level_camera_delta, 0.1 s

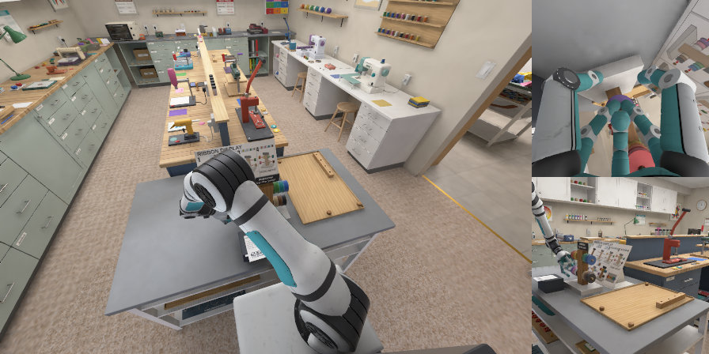R -125 751 525, 64 64 42, 44 -76 48, 39, tips 0 -53 147, 50 -17 147, 5 6 146, 13 -17 94, -7 -3 146. Base. Camera 843, 0 71 70, 100 0 0

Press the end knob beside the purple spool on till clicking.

R505501501500501499503t500499500i500500500m494507501r500500500l493507501 B500500500
